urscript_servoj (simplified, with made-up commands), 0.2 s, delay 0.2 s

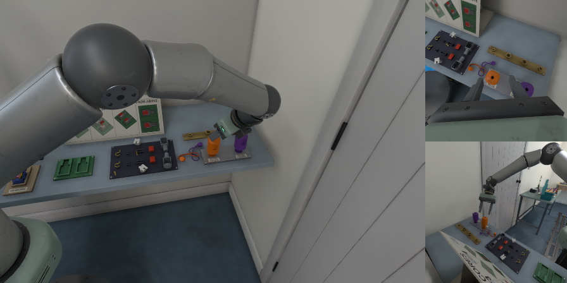R joints 76 50 28 79 17 61 -114, 458 -437 122, 44 40 -80, 74 -67 7, 57. Torso joints 353. Base. Camera -150 -444 617, 75 4 -66, 10 -99 5
servoj([1.3213, 0.8745, 0.4909, 1.3804, 0.2957, 1.0682, -1.9895])
rq_move(122)
set_torso([0.353])
set_base([0.000, 0.000, 0.0000])

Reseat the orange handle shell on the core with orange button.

servoj([1.3466, 0.8616, 0.5074, 1.4381, 0.3162, 1.0328, -2.0151])
set_base([0.000, 0.000, 0.0001])
